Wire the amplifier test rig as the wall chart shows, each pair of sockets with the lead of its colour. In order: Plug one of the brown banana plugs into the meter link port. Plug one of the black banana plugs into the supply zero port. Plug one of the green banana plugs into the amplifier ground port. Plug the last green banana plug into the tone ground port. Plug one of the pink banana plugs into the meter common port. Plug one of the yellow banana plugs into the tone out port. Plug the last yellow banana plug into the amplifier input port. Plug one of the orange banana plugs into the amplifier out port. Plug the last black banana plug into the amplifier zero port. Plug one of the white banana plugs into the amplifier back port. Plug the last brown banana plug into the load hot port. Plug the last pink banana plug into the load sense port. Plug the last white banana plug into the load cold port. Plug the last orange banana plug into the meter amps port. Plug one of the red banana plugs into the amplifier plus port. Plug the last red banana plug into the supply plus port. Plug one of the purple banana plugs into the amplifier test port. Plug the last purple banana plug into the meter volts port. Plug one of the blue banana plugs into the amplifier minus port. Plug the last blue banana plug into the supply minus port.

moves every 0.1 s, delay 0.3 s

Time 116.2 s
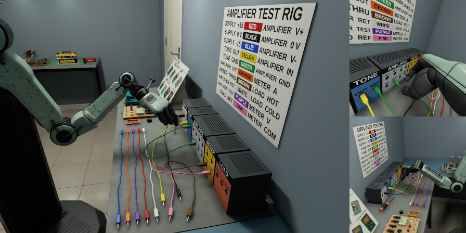C526 R497610456547588508557477421008t519537649i521575650m508553590r486549579e384615444

R496501459488489510500
R496502460488489509500
R496503460488489509500
R496505460487489509500
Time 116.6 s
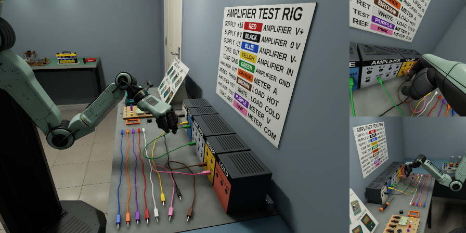C526 R495610438532595499573475436008t519537649i521575650m508553590r486549579e385615438

R497506461487489509500
R497508462488489508500
R498508463488488507500
R497510464487488507500
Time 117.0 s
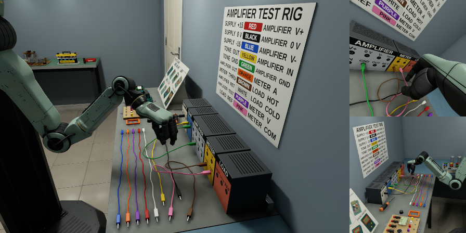C526 R493612420519597486586476455008t519537649i521575650m508553590r486549579e385615432

R497511466486488507500
R497513468486488507500
R498514471487488506500
R498516473487488505500
